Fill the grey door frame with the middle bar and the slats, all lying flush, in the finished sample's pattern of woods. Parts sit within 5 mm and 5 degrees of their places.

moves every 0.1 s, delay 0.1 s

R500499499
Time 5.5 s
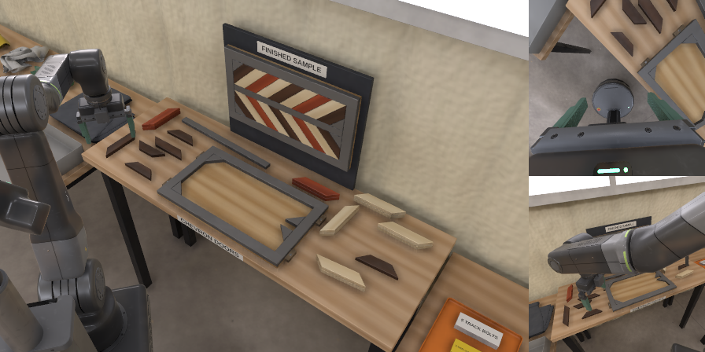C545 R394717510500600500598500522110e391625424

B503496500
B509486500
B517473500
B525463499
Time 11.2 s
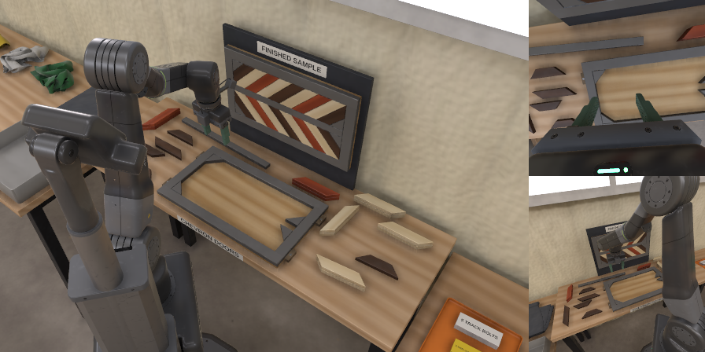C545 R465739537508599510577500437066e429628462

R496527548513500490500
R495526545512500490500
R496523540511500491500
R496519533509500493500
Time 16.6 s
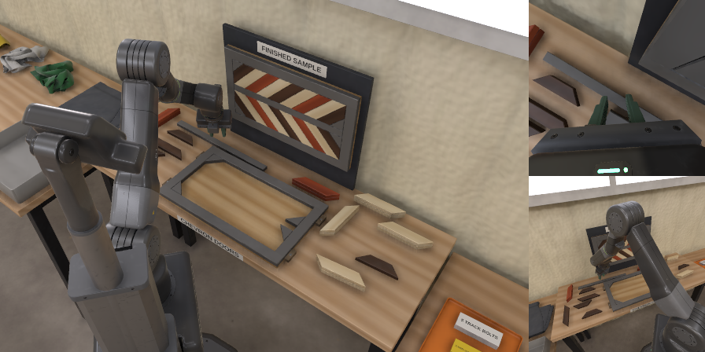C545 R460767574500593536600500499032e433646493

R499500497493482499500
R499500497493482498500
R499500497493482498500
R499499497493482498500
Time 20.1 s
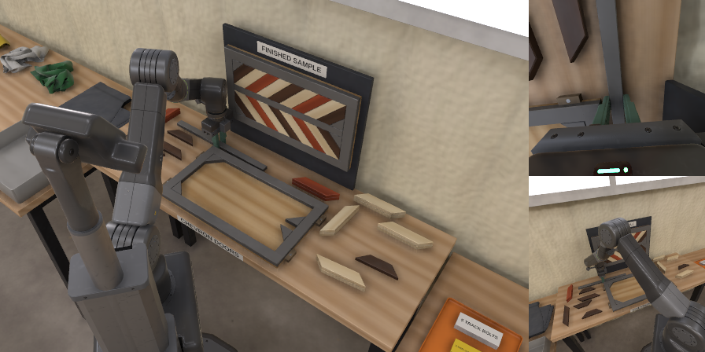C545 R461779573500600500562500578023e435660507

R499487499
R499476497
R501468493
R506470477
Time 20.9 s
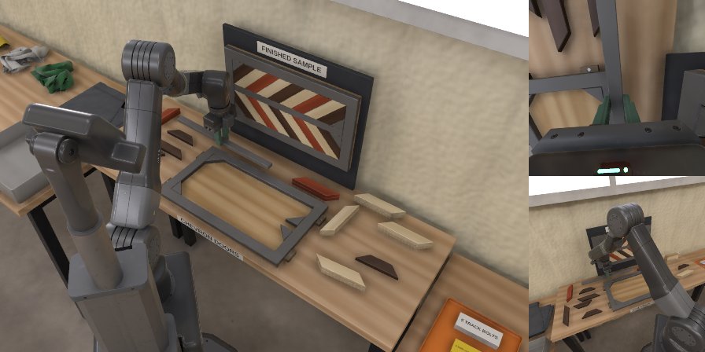C545 R467764555500600501562499579023e437644490

R515501446
R516501446
R516501446
R515501447
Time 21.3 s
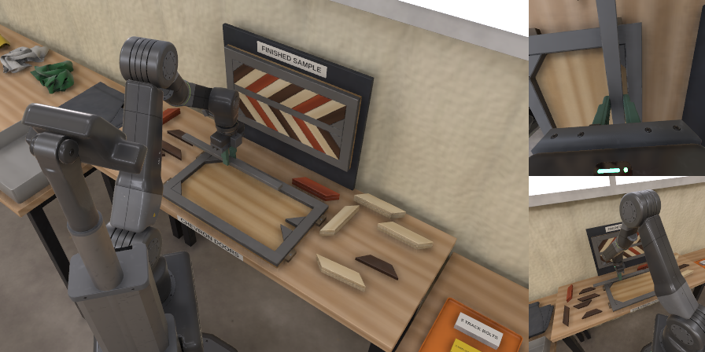C545 R474765535499600501561500579023e440639481

R515501449500499499500
R513502455
R510504463
R507508474499500500500
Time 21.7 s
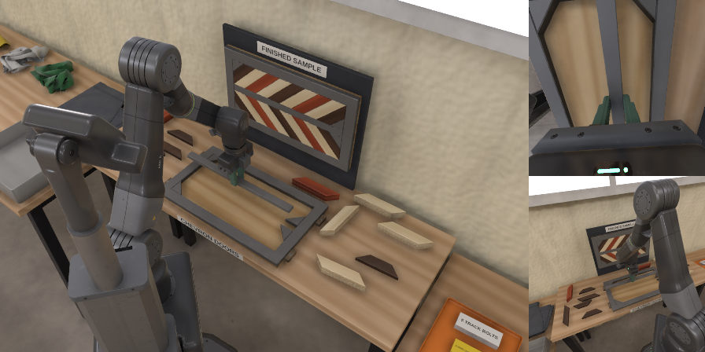C545 R481766512500600501560499580023e443633469

R504510484
R501509493
R499506498
R499504500
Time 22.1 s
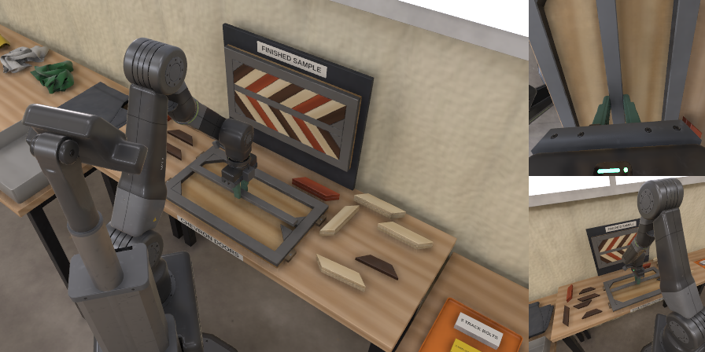C545 R483770506500600500560500580023e445634470

hold
hold
R499500499
hold
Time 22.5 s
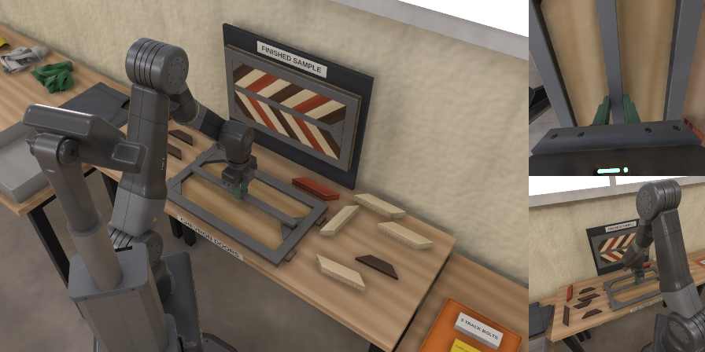C545 R483771506500600500560500580023e446635471

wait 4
R499499500
hold
hold
hold
R499500499
R499503499500499500500
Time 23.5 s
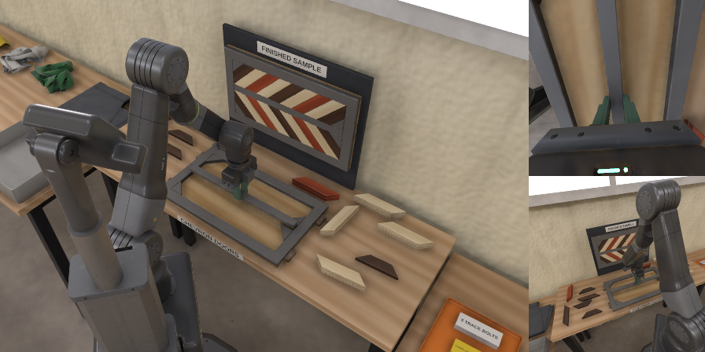C545 R483771506500600500560500580023e446635471

R499505499
R500505499
R500504500
R499504500
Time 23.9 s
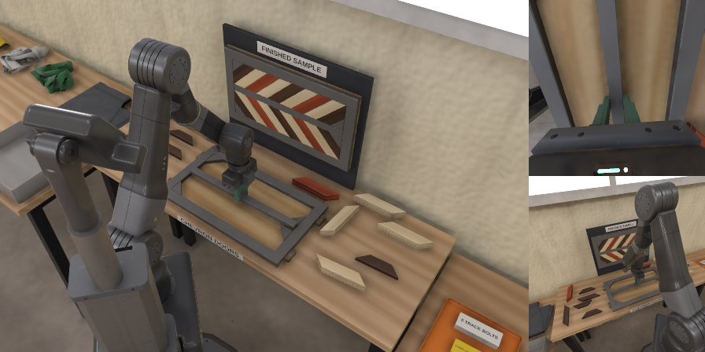C545 R483774506500600500560500580023e447636473

R499505499
R499505499
R499503500
R499501500
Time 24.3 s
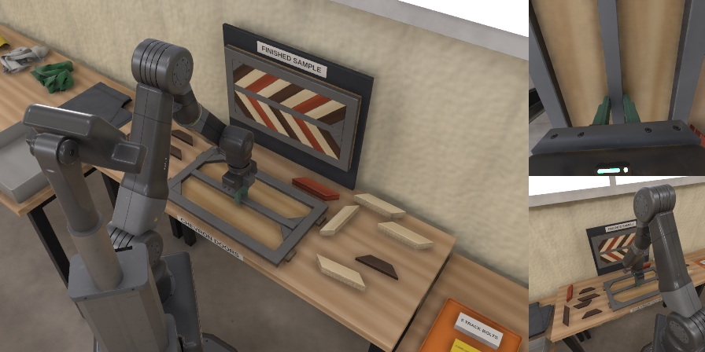C545 R483776506500600500560500580023e448637475

R499500499501500500513
R500500499
hold
hold
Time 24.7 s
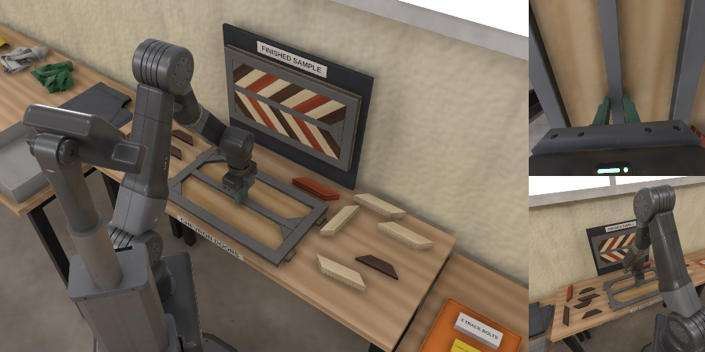C545 R483776506500600501560500580033e448637475

hold
hold
R499495499
R498489500
R496479502
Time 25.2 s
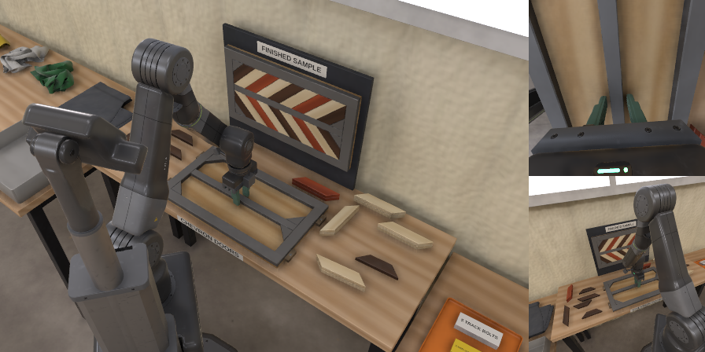C545 R483775506500600501560500580036e448637474

R491472505500500500504
R479473514
R467479523
R460488529
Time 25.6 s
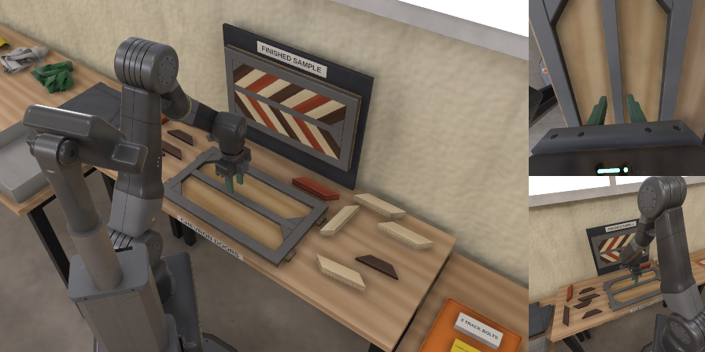C545 R474763512500600501560500580036e439632468

R457495531500499500500
R456499531
R457500531
R457500532
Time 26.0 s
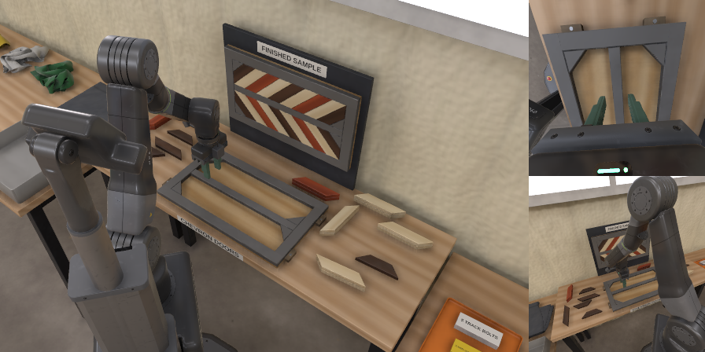C545 R458762524500600500559500581040e432632471

R457500531
R457500531
R457500531
R457500531
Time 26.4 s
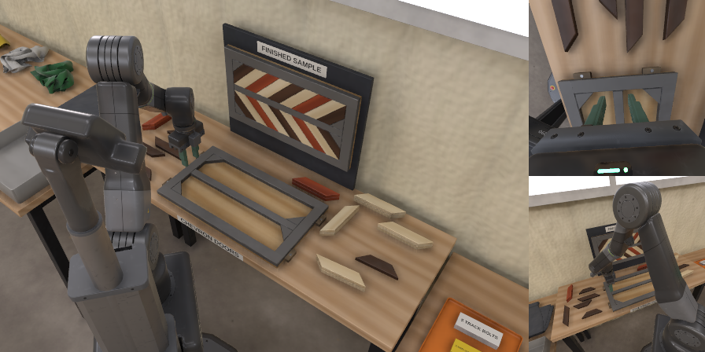C545 R439762538500600500559500581040e423635477

R457499531
R457499531500499500500
R457499531
R457500530
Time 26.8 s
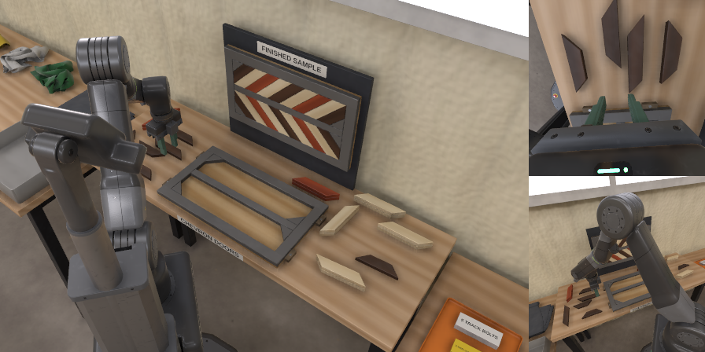C545 R420762551501600500558500581040e414639484

R458500529
R462502527
R467505524
R475509518
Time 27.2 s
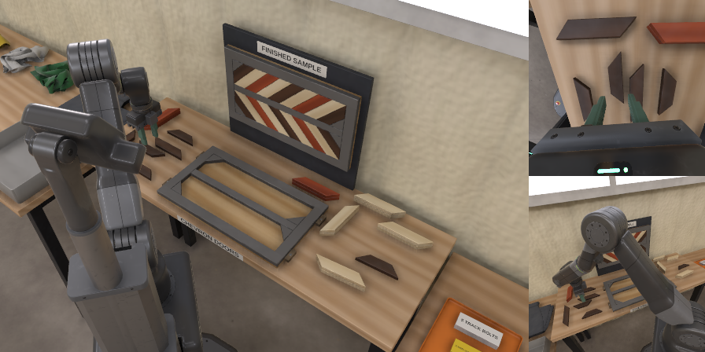C545 R403763564501600500558500581040e405645491

R483512512
R492512506
R497510502
R500506500
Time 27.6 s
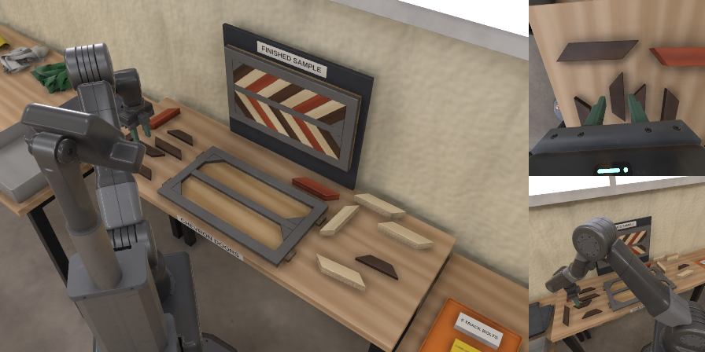C545 R396768569501600500558500581040e400651496

R500503499
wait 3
R501499499
hold
R502499499
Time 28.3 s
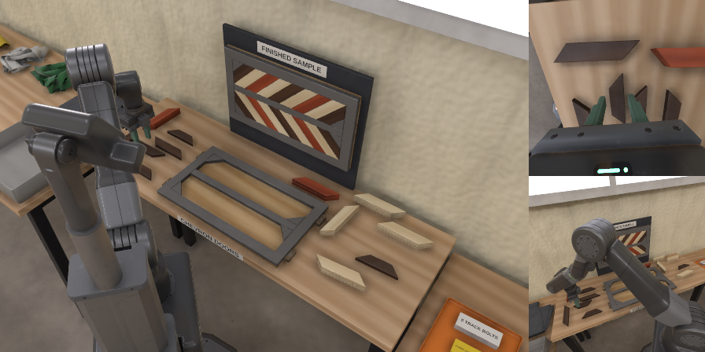C545 R396770569500600500558500581040e400652497

hold
hold
hold
R501504498
R502508498
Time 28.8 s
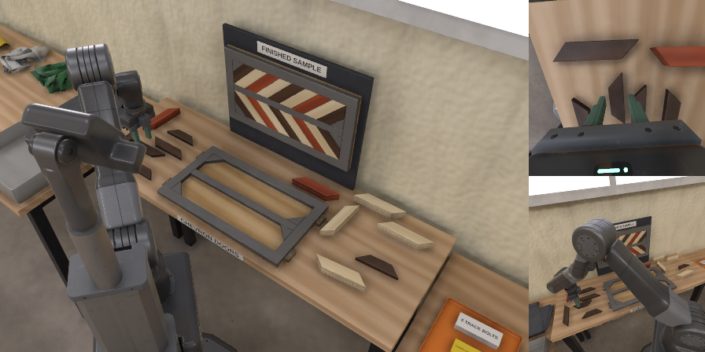C545 R396770569500600500558500581040e400652497

R502512498
R501514499
R500513499
R500508499
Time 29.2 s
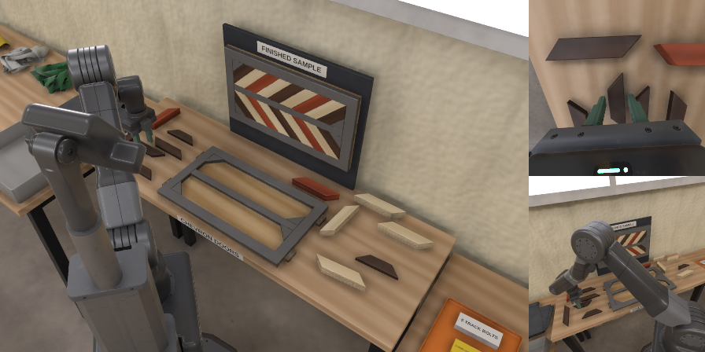C545 R397775568500600500558500581040e400654500

R500503499
hold
R500500499500500500481
hold
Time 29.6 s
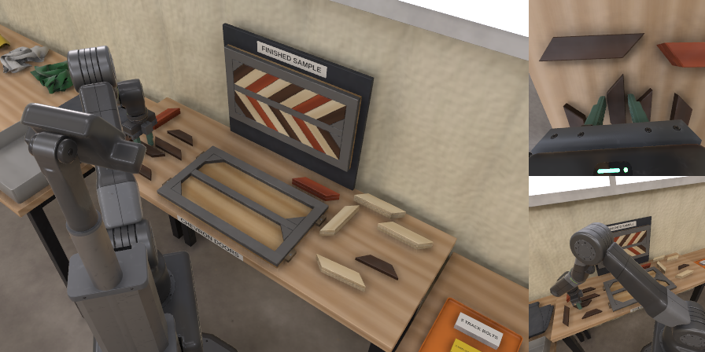C545 R397777568500600500558500581040e400655501

R500499499
hold
R500498500
R500494500
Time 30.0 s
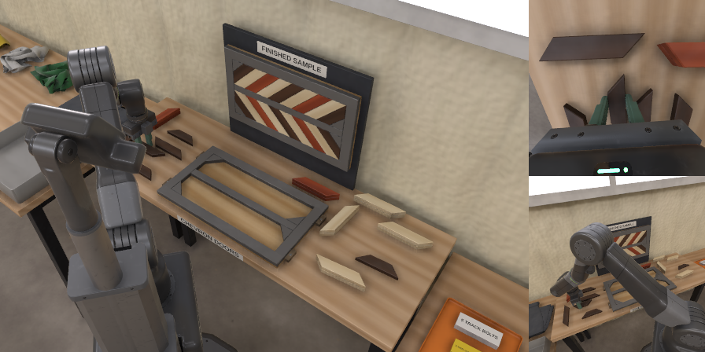C545 R397777568500600500558500581030e400655501

R501488499
R505477496
R511470492500499500500
R523471483500496500500
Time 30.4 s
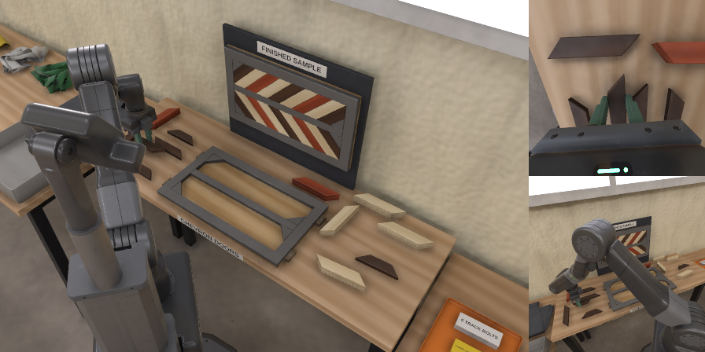C545 R398770568500600500558500582030e401652498

R536477476500493500500
R544486471500492500500
R546495469500492500500
R546499468500491500500
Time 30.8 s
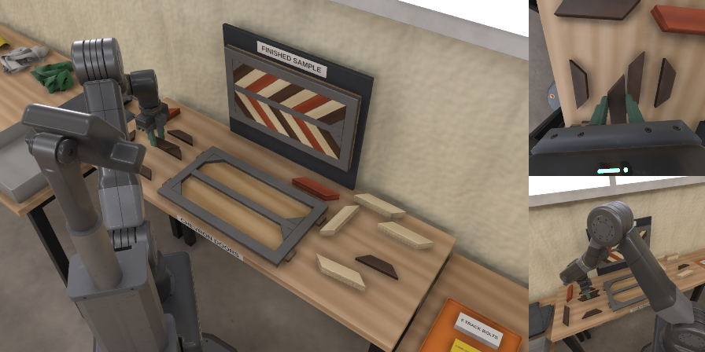C545 R414762557500600501549500587030e409643489

R547499468500491500500
R547499468500492499500
R547500468499492499500
R546500468499491500500
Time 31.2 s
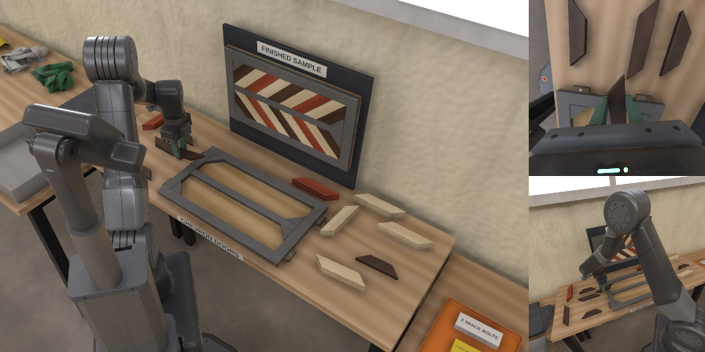C545 R435762544500600501538500593030e419637482

R546499468500491500500
R546499468500492499500
R547499468500492499500
R547499469500491499500
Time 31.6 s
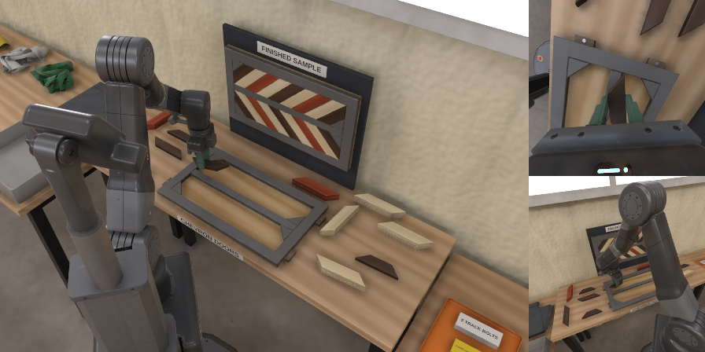C545 R458763529499600500524500597030e431634474

R546499469500491499500
R546499469500492499500
R546499468500492500500
R546499468500491500500
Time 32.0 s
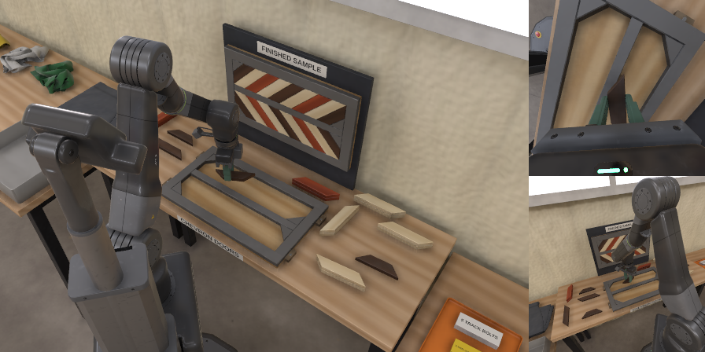C545 R476762518500600501513499599030e438633471

R546500468499491499500
R546500469499492499500
R546499469500492499500
R545500469500491499500
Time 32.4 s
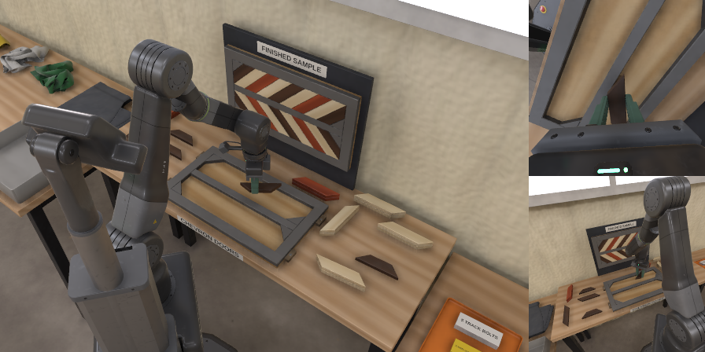C545 R496762504499600500500500600030e449633466

R543501471500492499500
R537504475499493499500
R530508479499494500500
R520512486500496500500
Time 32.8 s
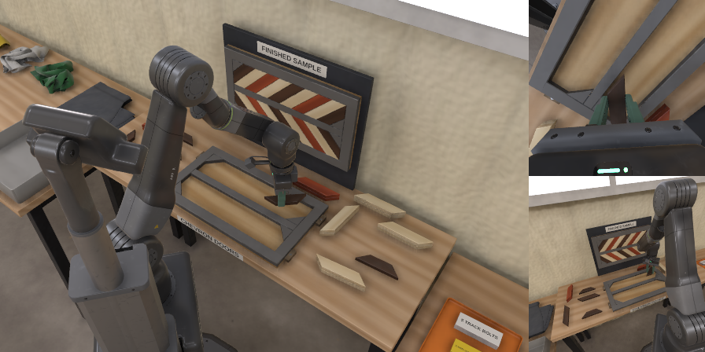C545 R514764492500600500488500599030e459635463

R511513492
R504510497500499499500
R501507499
R499504500
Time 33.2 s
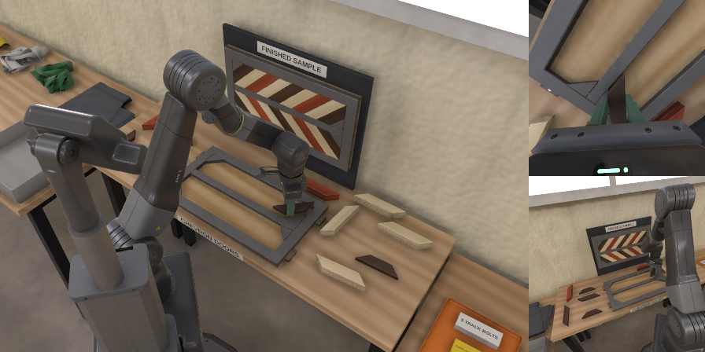C545 R519769490500600500485500599030e466639464

R499502500
hold
hold
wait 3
R497500500
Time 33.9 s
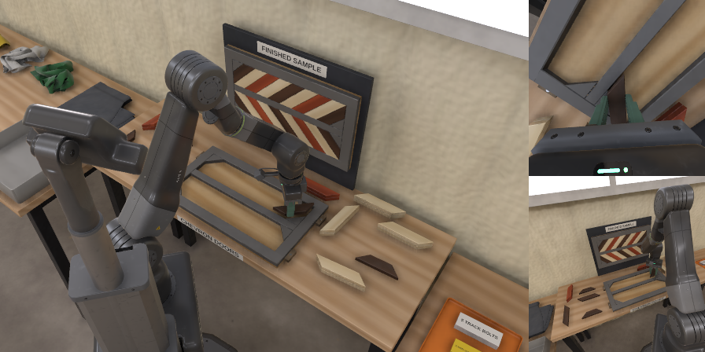C545 R519770490500600500485500599030e466639465

hold
R498499500
hold
hold
hold
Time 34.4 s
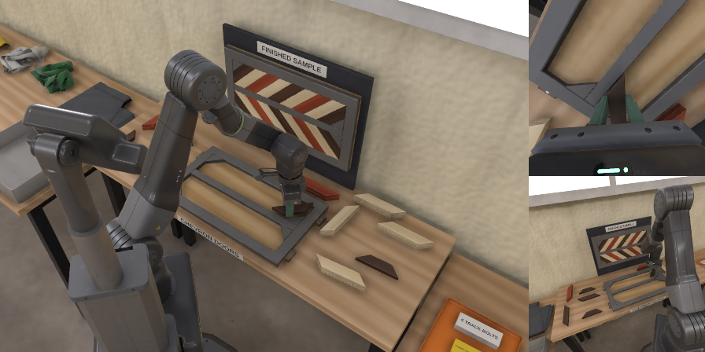C545 R519770490500600500485500599030e466639465

R500502500
R501504500
R501505499
R500505499
R499504499
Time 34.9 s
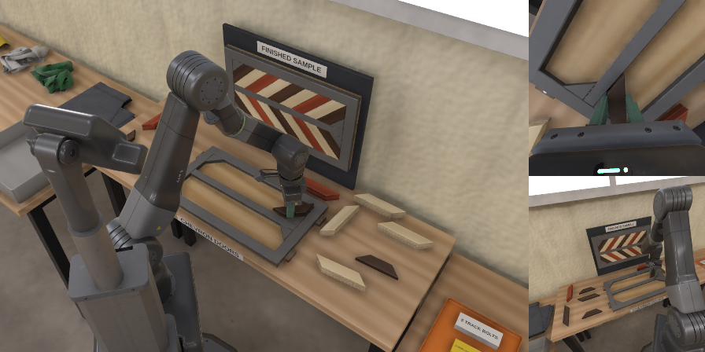C545 R519772490500600500485500599030e468640466

R500503499
R500502499
R500502500500500500510
R499501500500500500509
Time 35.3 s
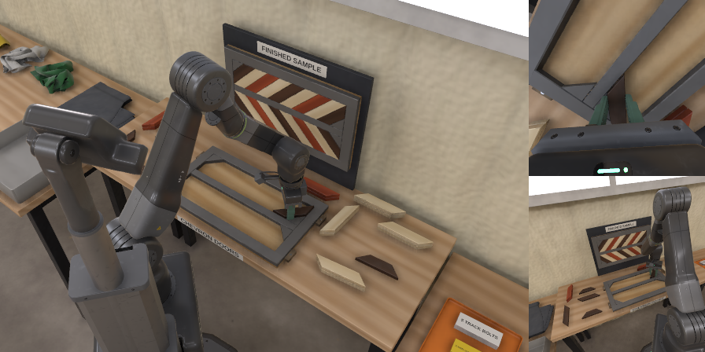C545 R519773490500600500485500599030e468641466

hold
hold
hold
hold
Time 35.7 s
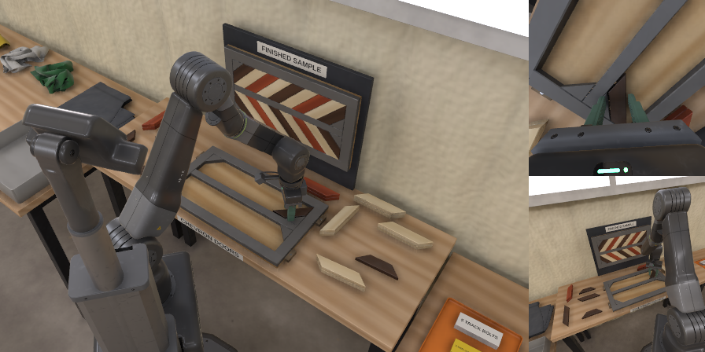C545 R519774490500600500485500599040e468641466

hold
hold
R499496500
R500490499
R504481496500502500500
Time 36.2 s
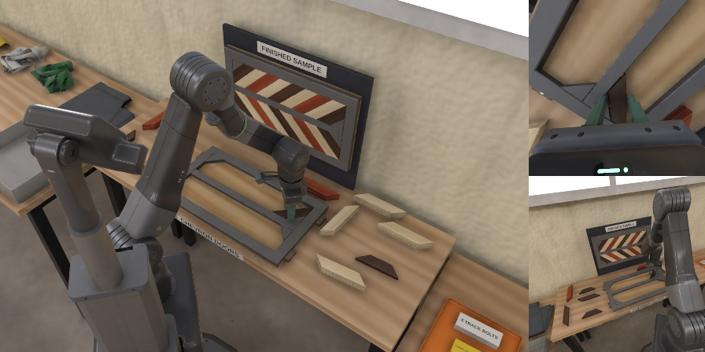C545 R519773490500600500485500599039e468641466

R510476491500505500500
R521479483500508500500
R532484475500512500500
R538492471500514500500
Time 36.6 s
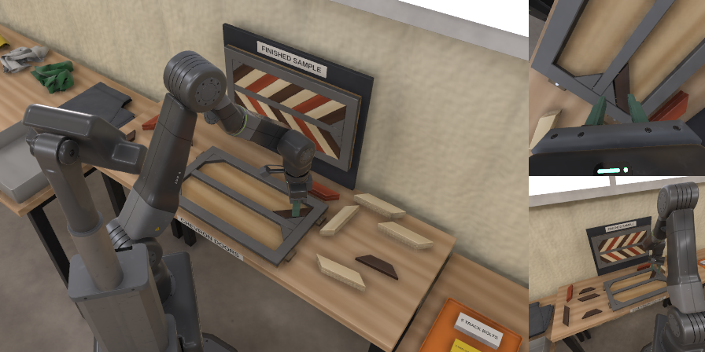C545 R525765486500600500492500600039e467638461

R540497469500515500500
R541499469500515500500
R541499469500515499500
R540499469500515499500
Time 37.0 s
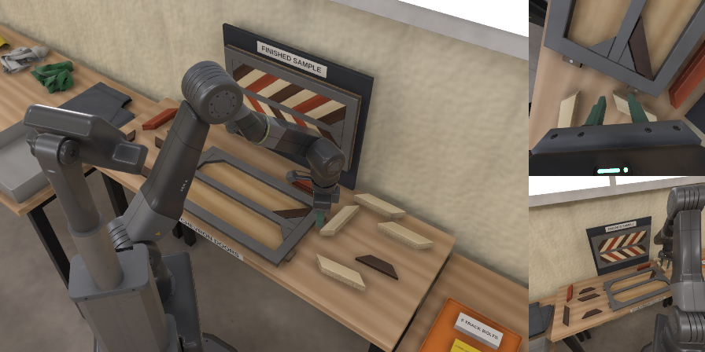C545 R542763473499600501514500599039e476641455

R540500469499516500500
R540500469499515500500
R539501470500514499500
R535503473500513499500
